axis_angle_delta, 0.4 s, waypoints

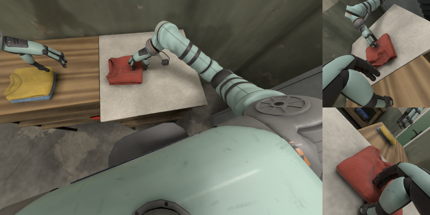R 490 -65 22, 3 12 -99, 25 96 12, 44, tips 13 11 104, 18 67 105, 3 68 105. L 505 234 127, -1 0 -100, -9 100 0, 44, tips 13 -11 105, 18 -68 106, 4 -68 105. Base. Head -20 63. Camera 137 -21 477, 27 -16 -95, -34 -94 6

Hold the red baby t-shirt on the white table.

right position: 0.1 0.0 -0.6; thumb: 0.0 0.0 -0.1; index: 0.0 0.0 0.0; middle: 0.0 0.1 0.0
left position: 0.0 0.0 0.0; gripper: 4.4; thumb: 0.0 0.1 0.0; index: 0.0 0.0 0.0; middle: 0.0 -0.1 0.0
